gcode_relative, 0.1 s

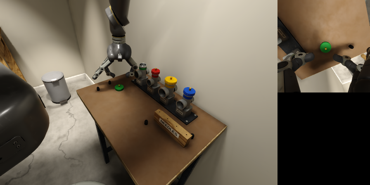R 575 154 84, -1 1 -100, -66 76 2, 52, tips 0 -39 161, 30 124 157, 0 37 163, -30 120 161. Camera 118 -279 458, 65 45 -61, 58 -81 3

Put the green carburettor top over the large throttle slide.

G91 G1 X-1.6 Y2.6 Z-13.2 A0.1 B0.1 C0.8 S52.4
